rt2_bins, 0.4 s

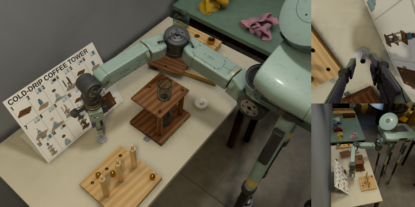R 681 358 86, 0 0 -100, 87 -49 0, 33. Base. Camera 41 770 1156, 40 -48 -78, -76 -65 0

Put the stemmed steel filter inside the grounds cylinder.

0 127 126 121 127 128 128 204 128 128 128
